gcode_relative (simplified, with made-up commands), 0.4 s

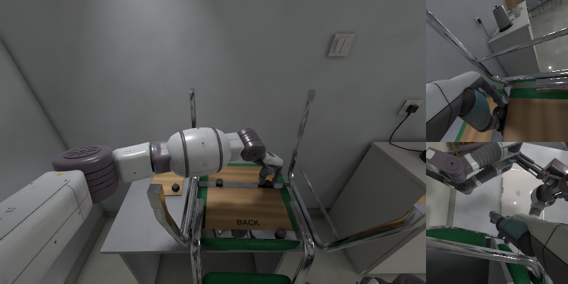R 441 -319 696, 62 69 -37, -61 72 33, 0, tips 83 118 98, 33 101 130, 7 105 137. L 736 -226 838, 0 -1 -100, -55 84 0, 5, tips 8 -40 154, 38 -75 155, 9 -56 87. Base. Head 0 35. Camera 226 0 1400, 81 0 -58, 0 -100 0

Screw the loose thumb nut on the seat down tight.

T2 G91 G1 X0.0 Y0.0 Z0.0 A0.0 B0.0 C0.0 S3.4
T2 M100 (thumb) -12.4 18.5 2.6
T2 M100 (index) 9.5 -16.8 4.6
